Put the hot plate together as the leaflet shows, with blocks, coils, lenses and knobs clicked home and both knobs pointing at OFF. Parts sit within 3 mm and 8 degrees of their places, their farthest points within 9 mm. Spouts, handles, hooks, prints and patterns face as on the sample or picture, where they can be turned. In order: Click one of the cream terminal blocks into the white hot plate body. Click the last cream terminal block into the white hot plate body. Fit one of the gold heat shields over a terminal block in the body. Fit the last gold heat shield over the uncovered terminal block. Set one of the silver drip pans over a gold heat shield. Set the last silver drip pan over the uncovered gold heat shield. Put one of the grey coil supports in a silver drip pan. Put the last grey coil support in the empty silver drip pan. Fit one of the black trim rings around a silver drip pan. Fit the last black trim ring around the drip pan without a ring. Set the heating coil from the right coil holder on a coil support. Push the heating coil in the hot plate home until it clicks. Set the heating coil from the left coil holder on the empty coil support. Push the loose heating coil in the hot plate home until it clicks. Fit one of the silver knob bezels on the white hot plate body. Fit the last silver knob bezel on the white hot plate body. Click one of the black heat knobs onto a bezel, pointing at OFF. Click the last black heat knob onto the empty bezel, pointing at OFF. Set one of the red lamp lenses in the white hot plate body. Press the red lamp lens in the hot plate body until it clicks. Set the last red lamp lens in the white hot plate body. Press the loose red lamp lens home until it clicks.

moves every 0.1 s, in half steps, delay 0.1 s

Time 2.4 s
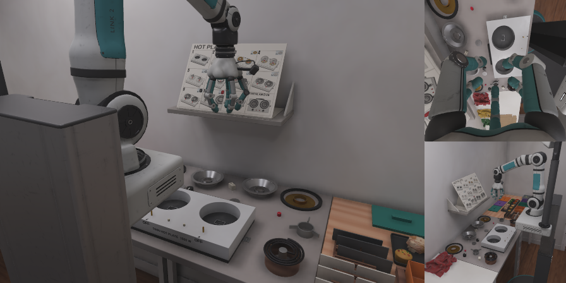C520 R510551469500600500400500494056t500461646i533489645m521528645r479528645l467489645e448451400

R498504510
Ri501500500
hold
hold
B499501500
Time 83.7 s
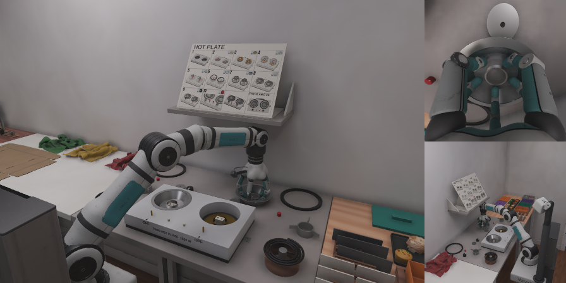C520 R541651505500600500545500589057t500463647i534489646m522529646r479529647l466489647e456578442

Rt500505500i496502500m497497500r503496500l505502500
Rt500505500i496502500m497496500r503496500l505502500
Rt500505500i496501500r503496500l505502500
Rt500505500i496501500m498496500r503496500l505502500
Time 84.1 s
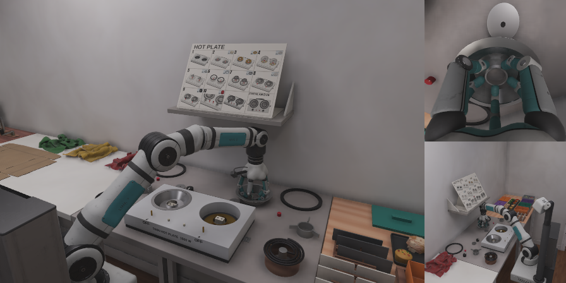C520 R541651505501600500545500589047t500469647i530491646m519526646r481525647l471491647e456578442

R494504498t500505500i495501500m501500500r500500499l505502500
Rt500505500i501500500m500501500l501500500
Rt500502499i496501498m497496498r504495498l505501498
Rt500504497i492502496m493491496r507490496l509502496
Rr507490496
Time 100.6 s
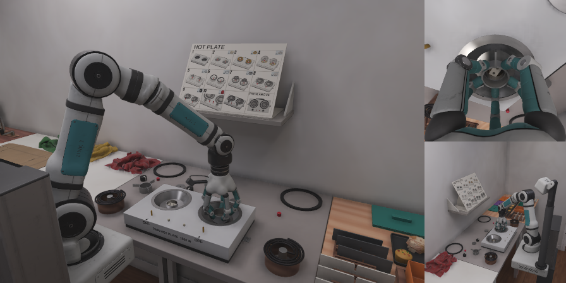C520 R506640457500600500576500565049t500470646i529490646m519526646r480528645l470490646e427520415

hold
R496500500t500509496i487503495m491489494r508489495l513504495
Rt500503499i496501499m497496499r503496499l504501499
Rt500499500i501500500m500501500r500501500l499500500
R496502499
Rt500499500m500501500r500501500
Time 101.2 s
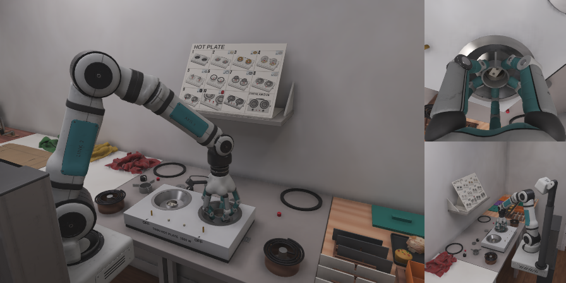C520 R506640457500600500576500565052t500468646i531490646m520527646r479529646l468489646e427520415

Ri500499500m501500500l499500500
Rt500497500i503499500m502502500r498502500l497499500
R496498500t500491500i508497500m504506500r495506500l493498500
R496488500t500488500i511496500m506509500r493509500l490497500
R496472500t500488500i512496500m507510500r493510500l489497500
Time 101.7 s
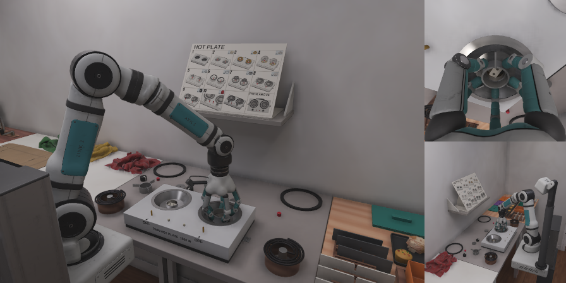C520 R506640457500600500576500565059t500464646i534489646m522530646r477532646l465488646e427520415

R493454502t500491500i510497500m505508500r494508500l491497500
R486444510r497504500l494498500
R466450524500498500500r499501500
R445464539500496500500r501499500
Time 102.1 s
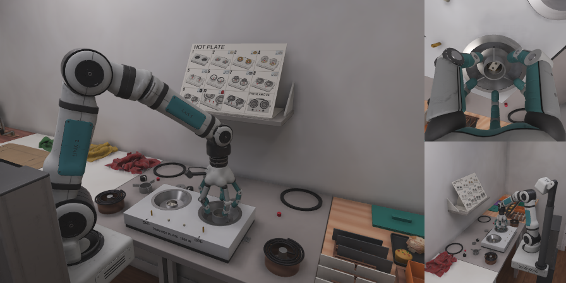C520 R505632458500600500576499565082t500452646i545485646m528539646r470541646l455485646e422518412

R423478557498494499500
R408488570498494499500
R401498576500494500500
R399504578499492502500
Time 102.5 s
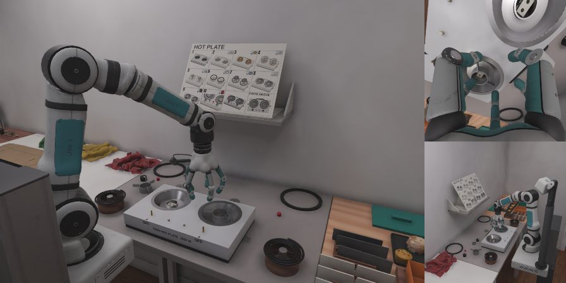C520 R489625470501600499573500568084t500451646i547484646m529540646r470541646l453485646e414517410

R396506579499492502500
R396510579500492500500
R396512579498492499500
R398514580497492501500
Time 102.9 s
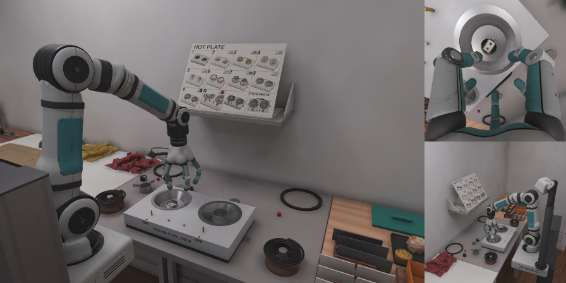C520 R467626487502600499569500572084t500451646i547484646m529540646r470541646l453485646e411517412

R398518580499492502500
R400522580500492500500
R404532575500488500500
R412542572501486503500
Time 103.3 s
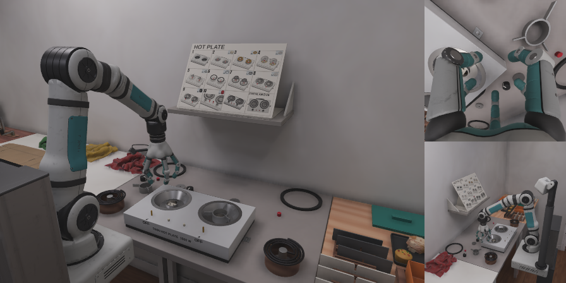C520 R446629505503600497565501576084t500451646i547484646m529540646r470541646l453485646e411518421

R426548562505486504500
R443550549505486504500
R462540533505488504500
R478526520
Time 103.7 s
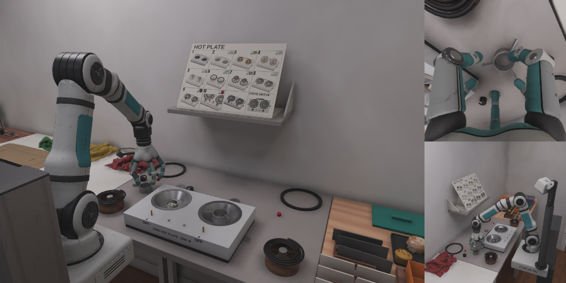C520 R429638518502600498556500583084t500451646i547484646m529540646r470541646l453485646e410522433

R489512507502498501500
hold
R496502499
hold
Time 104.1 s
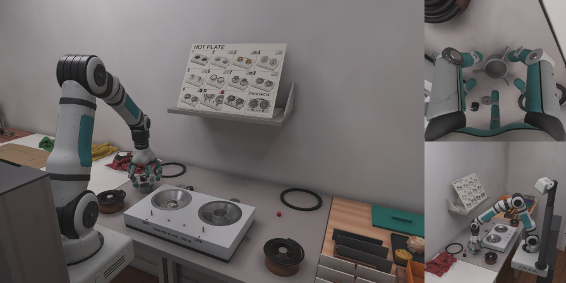C520 R427642521501600500553500584084t500451646i547484646m529540646r470541646l453485646e410523436

hold
R496516500t500503500i497501500m498497500r502498500l503501500
R493530502t500504500i496502500m498496500r503496500l504502500
R493530502t500504500m498496500l504502500
R496522500t500504500i496501500m497496500r502496500l504502500
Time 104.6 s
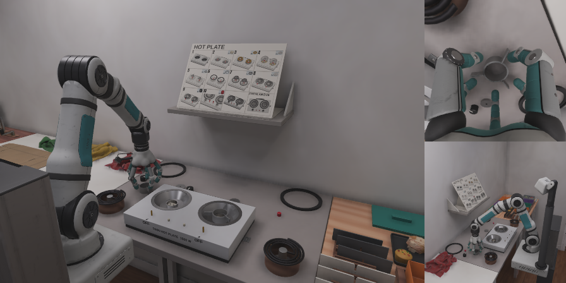C520 R426645521500600500554500584079t500453646i546485646m528539646r472539646l455485646e410524438

R498516499t500504500i496501500m497496500r502496500l505501500
R498510499t500504500i496501500m497496500r503496500
Rt500504500i496501500m497496500l504501500
R496502499t500504500i496501500m497496500r503497500l504501500
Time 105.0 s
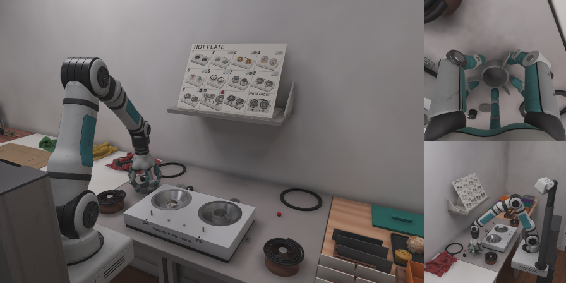C520 R426648521500600500554500584069t500458646i541487646m525534646r474535646l460487646e410525440

Rt500504500i496501500m497496500r503497500l504501500
Rt500504500i496501500m497496500r502497500l504501500
Rt500504500i496501500m497496500r502497500l504502500
Rt500504500i496501500m497496500r502497500l504502500
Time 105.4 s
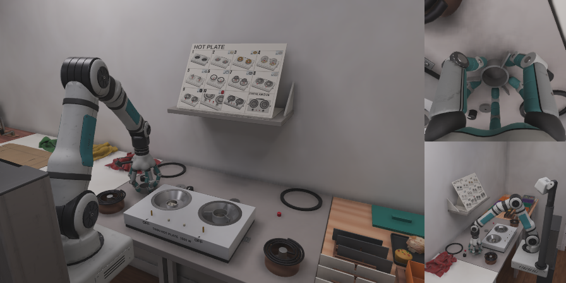C520 R426648521500600500554500584060t500462646i537488646m522530646r477532646l464488646e410525440

Rt500504500i496501500m497496500r502497500l504501500
Rt500499500i496501500m497496500r502497500l505501500
Ri495501500m501500500r502497500l505501500
Ri495501500m501501500r502497501l501500500
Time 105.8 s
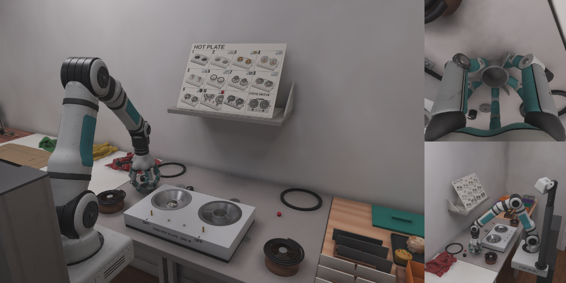C520 R426648521500600500554500584052t500465647i534489647m519526647r480528646l467490647e410525440

Ri495501500r502497500
R496500499t500502499i497501498m497497498r501498499l505501498
R496492499t500507498i490503496m493490496r505492496l512504496
R499478497t500512496i484505492m489485493r510487493l519506492
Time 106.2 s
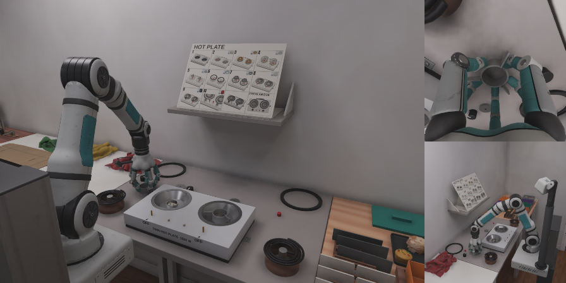C520 R426648521501600500554500584052t500464646i532490647m519526647r481526647l467490647e410525440

R503460491t500513495i481506492m489485492r511485492l520506491
R514446480500498500500
R530442460500496500500
R544444439500496500500
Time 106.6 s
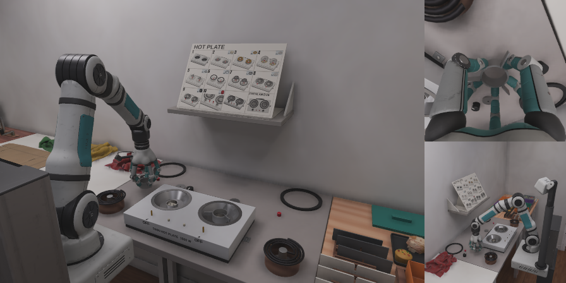C520 R428640519500600500553500585048t500466646i530490646m518524646r482525646l469490647e410522434

R558452423498494499500
R567460416498492499500
R571470411498494499500
R572480409498494499500
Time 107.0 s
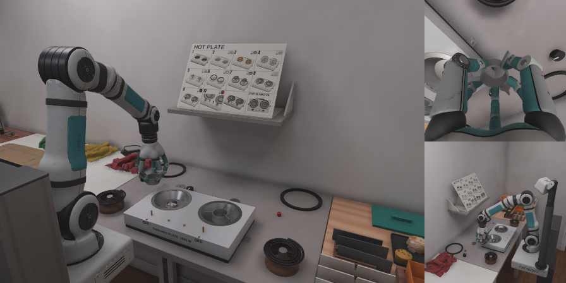C520 R441628504500600500549500587048t500466646i530490646m518524646r482525646l469490646e410517417

R568492414498494499500
R560504424499496497500
R544522444499498497500
R529534462498498499500
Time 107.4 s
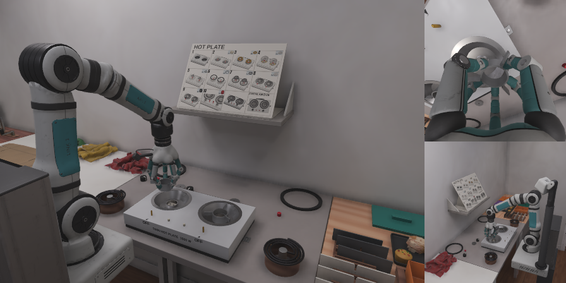C520 R457626485500600500545500589048t500466646i530490646m518524646r482525646l469490646e407516406

R514534480498498499500
R503526492
R497514497
R496506499
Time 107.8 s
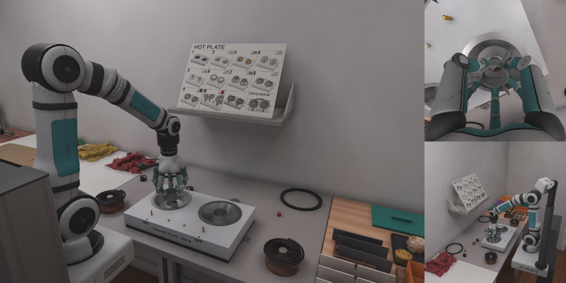C520 R461632480500600500544500590048t500466646i530490646m518524646r482525646l469490646e408516407

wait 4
Ri483505493m488486493r511487493
hold
hold
R497510501
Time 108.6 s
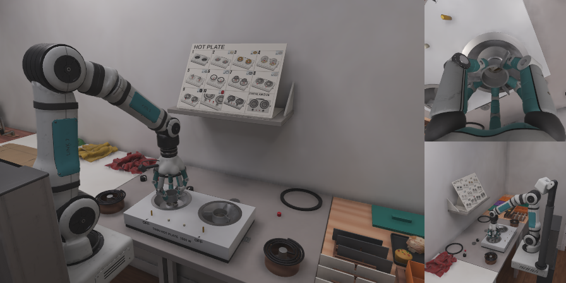C520 R461633480500600500544500590048t500466646i530490646m518525646r482525646l469490646e409516408

R497520503
R497524501499500497500
R496524500
R496520499
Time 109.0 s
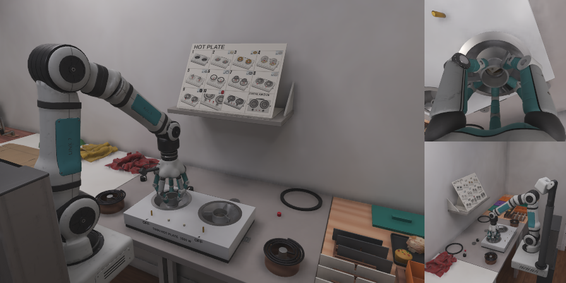C520 R462637480501600499544500590048t500466646i530490646m518525646r482525646l469490646e410516410

R498516499
R496510499
R496504500
hold
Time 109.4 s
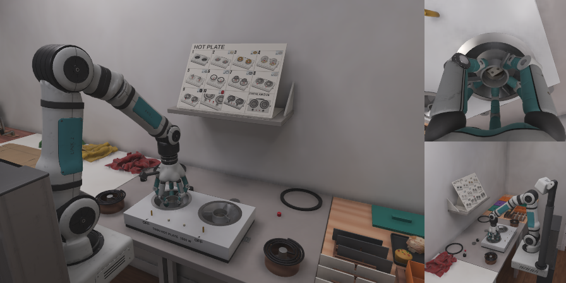C520 R462640480501600499544500590048t500466646i530490646m518525646r482525646l469490646e411517412

hold
R496502500t500509497i487504495m491489494r508490495l515504494
Rt500503499i495501498m497496498r503496498l505501498
R496502499t500499500i501500500m500501500r500501500l499500500
hold
Rt500499500m500501500r500501500
Ri501500500m500501500r500501500l499500500
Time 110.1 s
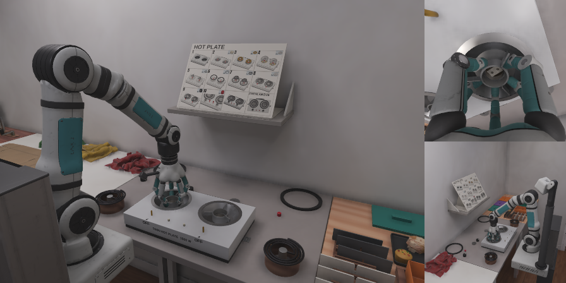C520 R462640480501600499544500590052t500463646i532490646m519526646r480527646l467490647e411517412

Rt500497500i503499500m502502500r498502500l498499500
R496500500t500494500i508497500m505507500r495507500l492497500
R496488500t500494500m505507500
R496474500i505498500l495498500
R496470499t500500501
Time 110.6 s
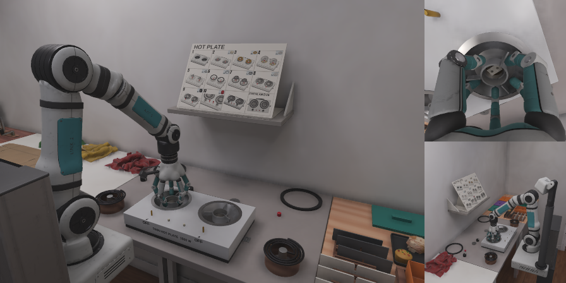C520 R462638480501600499544500590066t500458646i539487647m524532646r476533646l460488647e411517411

R496474499
R496486499t500501500
R496496500
hold
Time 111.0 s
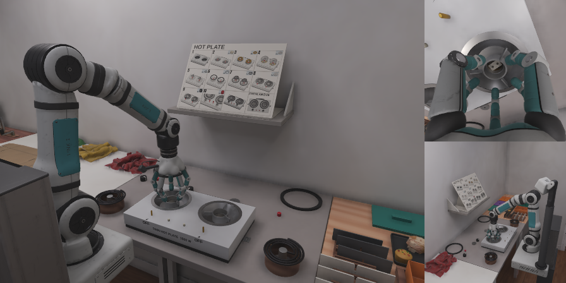C520 R462634480501600499544500590068t500458647i540487647m525534647r475534646l460487647e409516408

hold
Rt500499500m500501500
Rt500488502i511496502m507510502r493510502l489496502
Rt500461501i536488501m522530501r478531501l465488501
Rt500441490i554482492m533546492r467546492l442481490
Rt500442480i559481480m537550480r463550480l442481481
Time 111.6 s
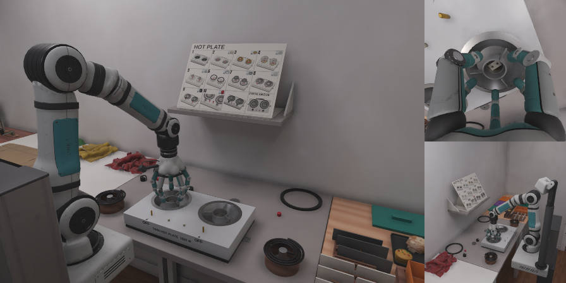C520 R462634480501600499544500590096t500443649i552483649m532545649r468545649l448483649e409516408

Rt500463481i541487480m526535480r474535480l459487480
Rt500482488
hold
Rl498499498
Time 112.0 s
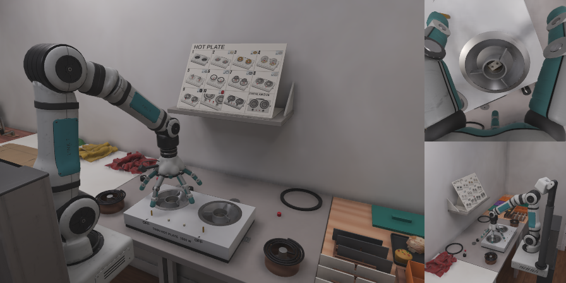C520 R462634480501600499544500590158t500389633i610464631m568593631r432594630l389464631e409516408

Rt500508506i499500501m499499501r501499501l501500500
R495496509t500512509i495502503m496496503r503496503l505501502
R492490523497500501500t500511508i491503506m494493506r506492506l508503505
R485486546496500500500t500509506i489504507m493491507r507491507l510503506
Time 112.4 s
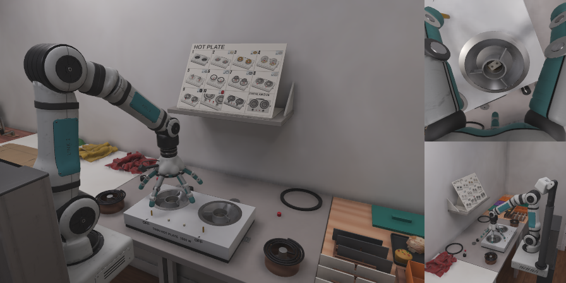C520 R461633481501600499544500590158t500390634i610464631m568593631r432594630l390464630e409516408

R478484571496502500500t500509506i489503507m494491507r507491507l510503507
R469490595499504497500t500510507i490503507m494491507r507491508l511504508
R464500615502504494500t500503502i490503507m494492507r507491507l510503507
R461510622505502493500t500502501i496501503m497496503r502497503l505502504
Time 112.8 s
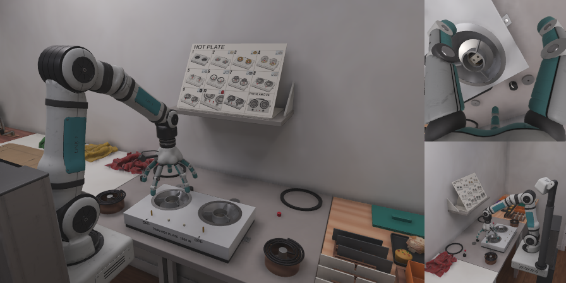C520 R458630493501600497545503589158t500400640i599468638m561584638r439584638l400467637e412518418

R459516621505502491500t500502501i496501503m497496503r502496503l505502503
R459520621506502489500i497501502r502498502l504501503
R461522622506500489500t500499500i499500500m500500501r500499500l501500500
R469524623t500503501i492503503m495494503r505493503l509503503
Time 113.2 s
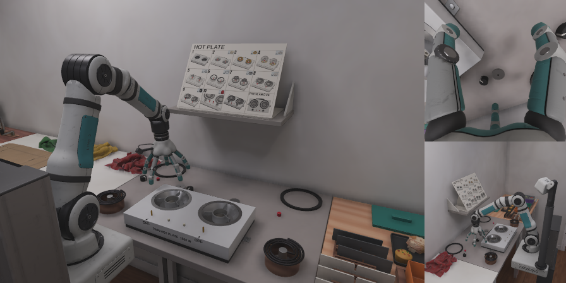C520 R449633523508600499547497588158t500405643i591470643m556577643r444578643l408470643e415523436

R478524624501500503500t500499499i500501500m500499500r500499500l501500500
R488526619499498508500t500502501i499501501m498496502r501499501l502501501
R494530615500496513500i502499499m502502499r499502499l497499499
R500534603500496511500t500501501i501499500r499501500
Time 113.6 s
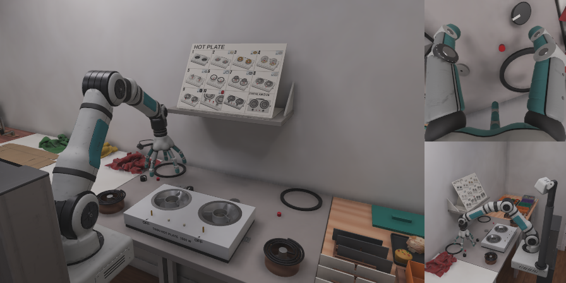C520 R444638550507600499547498588158t500405643i589472644m554575645r445575644l412471644e416537458

R502540586502496507500
R502536563504498506500l499500500
R501528537
R500516517504498501500
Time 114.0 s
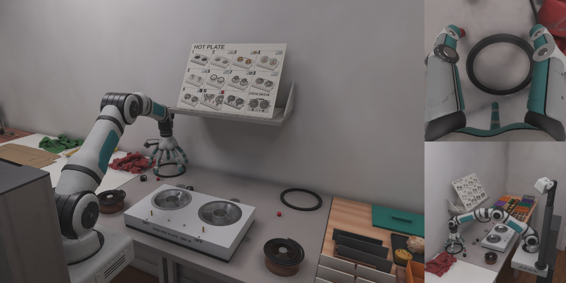C520 R444646570500600498545501589158t500406644i590471644m556576644r444576644l410471644e420555474

hold
hold
hold
hold
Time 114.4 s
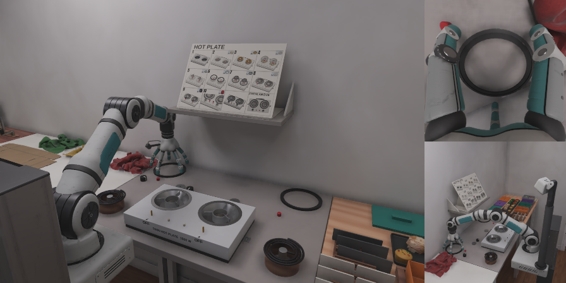C520 R444648573500600500544500590158t500406644i590471644m556576644r444576644l410471644e420557476

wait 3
R499502497
hold
R497502497
hold
hold
R496504499
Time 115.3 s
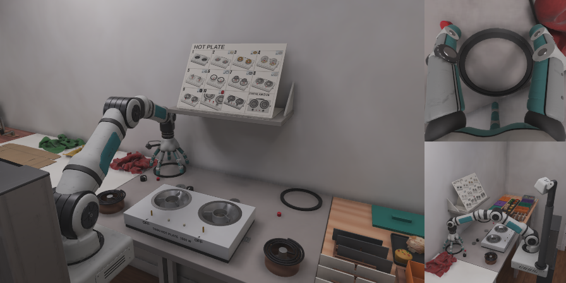C520 R445648572500600500544500590158t500406644i590471644m556576644r444576644l410471644e420557475

R497510501
R497516501
R496522499
R497518497
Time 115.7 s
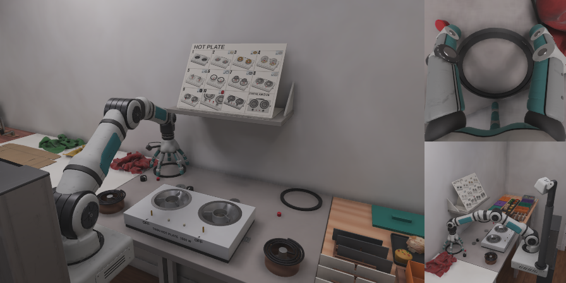C520 R445650573500600500544500590158t500406644i590471644m556576644r444576644l410471644e420558476

R497512497
R496508499
hold
hold
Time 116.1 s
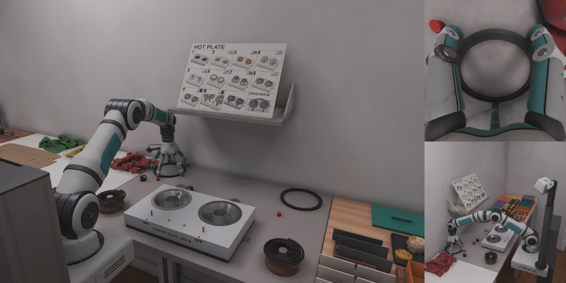C520 R445652573500600500544500590158t500406644i590471644m556576644r444576644l410471644e420559477

Rt500501501i499501501r501500501
Rt500505502i496502502m498498502r503497502l504501502
Rt500506502i494502502m497497502r504495502
Ri494502502r505494502l505501503
Rt500503501m497495501r503496501
R499504497i496501501l505502501
Rt500502501i494502501m498497501r504495501l507502501
